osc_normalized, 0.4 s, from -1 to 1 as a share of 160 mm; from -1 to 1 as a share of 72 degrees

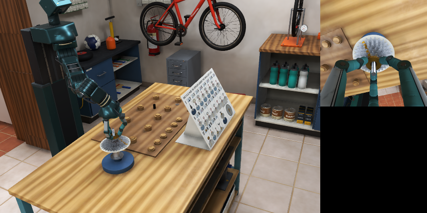R 636 -256 168, 0 0 -100, -68 -74 0, 33, tips 0 -25 152, 22 12 152, -21 12 152. Base. Camera 1486 -1037 849, -53 72 -45, 82 57 -7

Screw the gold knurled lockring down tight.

[0.003, -0.001, -0.022, 0.004, 0.003, -0.092, 0.89, 0.000, -0.010, 0.004, 0.004, 0.004, 0.006, -0.001, 0.003, 0.004, 0.000, 0.000, 0.000]
